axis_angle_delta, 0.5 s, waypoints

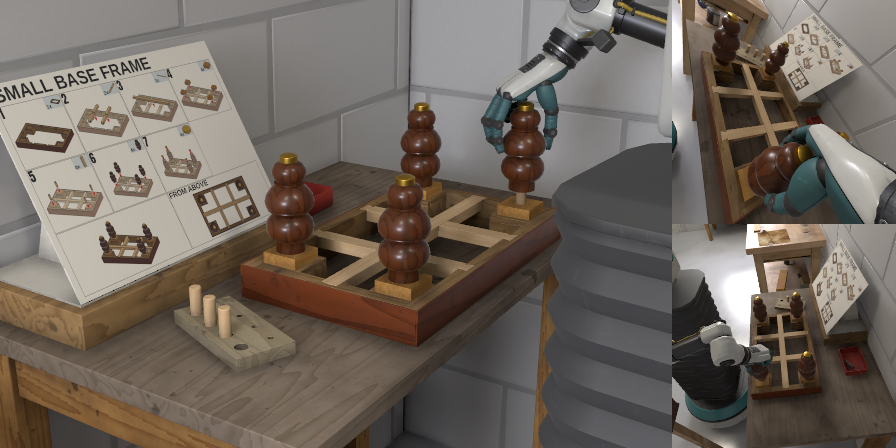R 449 -401 165, 0 0 -100, 70 71 0, 59, tips 15 8 124, 24 83 125, 6 81 125, -10 42 56, -22 42 51. Base. Camera -251 940 566, 59 -73 -34, -78 -62 -1

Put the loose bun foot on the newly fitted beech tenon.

position: 0.0 0.2 0.0; gripper: 4.4; thumb: 0.1 1.8 -0.2; index: -0.1 -1.1 -0.1; middle: 0.0 -0.9 -0.2; ring: 0.0 0.0 0.0; little: 0.0 0.0 0.0
base: 0.0 0.0 0.0
